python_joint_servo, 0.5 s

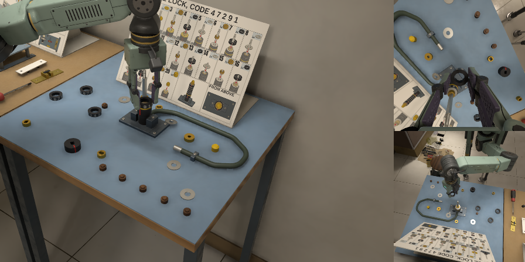R joints -30 110 75 84 70 106 65, 734 -146 141, -1 0 -100, -82 57 0, 36. Torso joints 577. Base. Camera 80 -643 679, 70 37 -61, 52 -85 8
arm.servo_j([-0.515, 1.922, 1.315, 1.468, 1.227, 1.846, 1.129])
arm.gripper.move(0.036)
torso.move(0.577)
base.move(0.000, 0.000, 0.000)

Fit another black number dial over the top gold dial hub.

arm.servo_j([-0.438, 1.997, 1.331, 1.101, 1.275, 1.962, 1.403])
arm.gripper.move(0.031)
